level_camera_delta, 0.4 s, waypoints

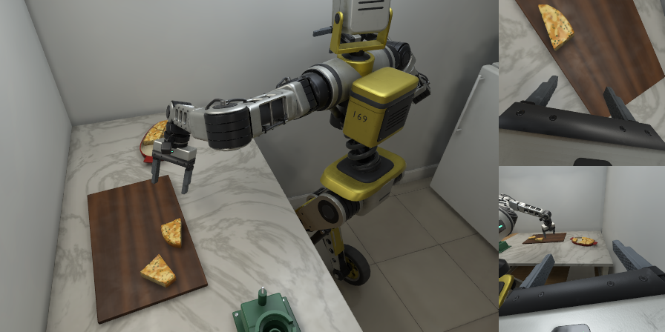R 277 471 1296, -93 7 -37, -37 -17 91, 110. L -225 679 743, -21 92 -33, -92 -7 37, 87. Base. Camera 760, 0 64 77, 100 0 0

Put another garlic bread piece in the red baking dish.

R500500500 L523500355483514511500
